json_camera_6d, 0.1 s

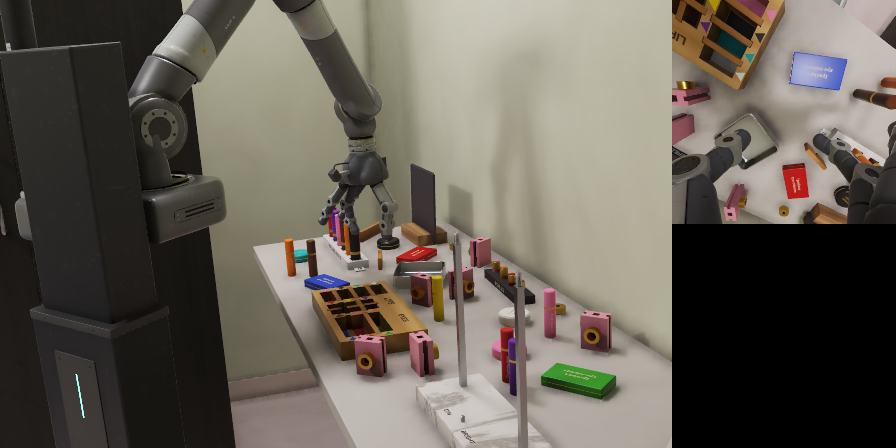R 75 9 1846, 10 97 22, -66 -10 75, 80, tips 0 -55 176, 30 124 157, 0 49 179, -30 124 157. Base. Camera 593, -8 -97 -24
{"arm": {"position": [0.075, 0.009, 1.846], "rotation": [-0.749, 0.217, -0.626, -0.655, -0.104, 0.748], "gripper": 0.080, "thumb": [0.000, -0.055, 0.176], "index": [0.030, 0.124, 0.157], "middle": [0.000, 0.049, 0.179], "ring": [-0.030, 0.124, 0.157]}, "base": [0.000, 0.000, 0.000]}

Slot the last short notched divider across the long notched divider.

{"arm": {"position": [0.080, 0.001, 1.868], "rotation": [-0.838, 0.197, -0.509, -0.538, -0.149, 0.830], "gripper": 0.081, "thumb": [0.000, -0.054, 0.176], "index": [0.030, 0.124, 0.157], "middle": [0.000, 0.051, 0.179], "ring": [-0.030, 0.125, 0.156]}, "base": [0.000, 0.000, 0.000]}
